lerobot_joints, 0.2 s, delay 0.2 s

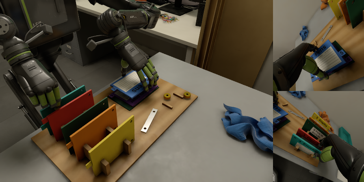R joints 83 63 -80 138 -125 84 -107, 405 -203 911, 0 0 -100, 100 2 0, 7, tips 15 31 124, 15 62 126, 6 44 74, -10 40 66, -22 39 59. L joints 66 28 -71 116 36 -104 67, 467 85 861, -2 16 -99, -100 3 2, 96, tips 18 13 123, 22 -103 125, 3 -102 122, -13 -113 118, -28 -110 98. Torso joints 339. Base. Camera 870 -370 1314, -51 58 -64, 75 66 -1
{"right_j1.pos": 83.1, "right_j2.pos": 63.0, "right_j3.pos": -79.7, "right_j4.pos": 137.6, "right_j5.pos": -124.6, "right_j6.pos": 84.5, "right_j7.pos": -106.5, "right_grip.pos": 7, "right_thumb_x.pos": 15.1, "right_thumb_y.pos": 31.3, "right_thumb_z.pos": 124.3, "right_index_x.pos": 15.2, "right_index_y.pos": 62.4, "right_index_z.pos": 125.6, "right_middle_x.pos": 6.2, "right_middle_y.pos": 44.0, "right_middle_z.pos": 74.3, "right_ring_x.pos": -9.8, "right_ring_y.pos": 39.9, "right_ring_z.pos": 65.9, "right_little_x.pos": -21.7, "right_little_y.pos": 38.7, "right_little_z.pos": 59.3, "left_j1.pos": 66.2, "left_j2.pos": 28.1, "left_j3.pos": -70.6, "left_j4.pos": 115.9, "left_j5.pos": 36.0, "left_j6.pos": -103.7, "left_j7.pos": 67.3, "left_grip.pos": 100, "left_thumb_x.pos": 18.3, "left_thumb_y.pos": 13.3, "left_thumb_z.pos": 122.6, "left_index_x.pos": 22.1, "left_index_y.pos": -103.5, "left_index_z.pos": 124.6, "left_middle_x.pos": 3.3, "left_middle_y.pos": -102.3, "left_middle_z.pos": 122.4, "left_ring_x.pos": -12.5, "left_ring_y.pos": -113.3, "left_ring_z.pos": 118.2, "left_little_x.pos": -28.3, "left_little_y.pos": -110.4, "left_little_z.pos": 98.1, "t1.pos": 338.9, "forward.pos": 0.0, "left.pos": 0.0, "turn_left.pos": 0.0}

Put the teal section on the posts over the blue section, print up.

{"right_j1.pos": 83.1, "right_j2.pos": 63.0, "right_j3.pos": -79.7, "right_j4.pos": 137.6, "right_j5.pos": -124.6, "right_j6.pos": 84.5, "right_j7.pos": -106.5, "right_grip.pos": 0, "right_thumb_x.pos": 15.1, "right_thumb_y.pos": 36.3, "right_thumb_z.pos": 124.3, "right_index_x.pos": 16.2, "right_index_y.pos": 56.4, "right_index_z.pos": 125.6, "right_middle_x.pos": 6.2, "right_middle_y.pos": 44.0, "right_middle_z.pos": 74.5, "right_ring_x.pos": -9.9, "right_ring_y.pos": 40.0, "right_ring_z.pos": 65.5, "right_little_x.pos": -21.5, "right_little_y.pos": 38.7, "right_little_z.pos": 59.3, "left_j1.pos": 65.9, "left_j2.pos": 28.0, "left_j3.pos": -70.8, "left_j4.pos": 115.8, "left_j5.pos": 35.7, "left_j6.pos": -103.5, "left_j7.pos": 67.4, "left_grip.pos": 90, "left_thumb_x.pos": 18.3, "left_thumb_y.pos": 0.1, "left_thumb_z.pos": 125.9, "left_index_x.pos": 22.0, "left_index_y.pos": -97.7, "left_index_z.pos": 126.2, "left_middle_x.pos": 3.5, "left_middle_y.pos": -96.9, "left_middle_z.pos": 122.7, "left_ring_x.pos": -12.6, "left_ring_y.pos": -113.3, "left_ring_z.pos": 118.3, "left_little_x.pos": -28.4, "left_little_y.pos": -111.0, "left_little_z.pos": 97.7, "t1.pos": 338.9, "forward.pos": -0.1, "left.pos": -0.2, "turn_left.pos": 0.0}
